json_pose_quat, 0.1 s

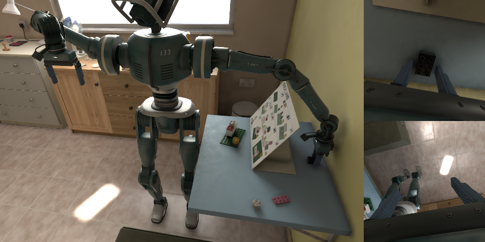R 292 -297 447, 0 0 -100, 0 -100 0, 110. L 133 748 20, 0 -1 -100, -100 9 0, 48. Base. Camera 1066 336 862, -79 -19 -58, -20 98 -4
{"right": {"position": [0.292, -0.297, 0.447], "rotation": [0.000, -1.000, 0.001, 0.000], "gripper": 0.110}, "left": {"position": [0.133, 0.748, 0.020], "rotation": [0.004, 0.673, -0.739, 0.003], "gripper": 0.048}, "base": [0.000, 0.000, 0.000]}

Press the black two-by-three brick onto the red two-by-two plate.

{"left": {"rotation": [0.004, 0.674, -0.739, 0.003], "gripper": 0.008}}
